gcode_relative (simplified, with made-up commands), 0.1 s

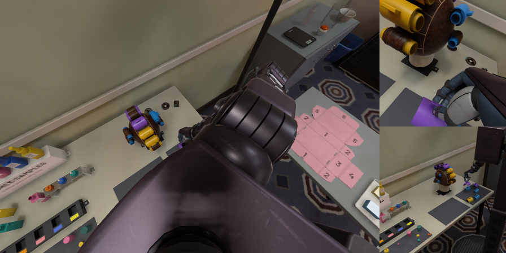R 246 -189 888, -7 34 -94, 96 -25 -17, 1, tips 12 32 103, 20 44 105, 5 46 105, -8 33 49, -18 34 44. Base. Head -51 66. Camera 87 -50 1549, 26 -31 -91, -78 -63 0

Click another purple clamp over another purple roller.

G91 G1 X14.3 Y-1.8 Z19.4 A0.4 B2.7 C0.6 S0.0
M100 (ring) 0.1 1.0 -0.6
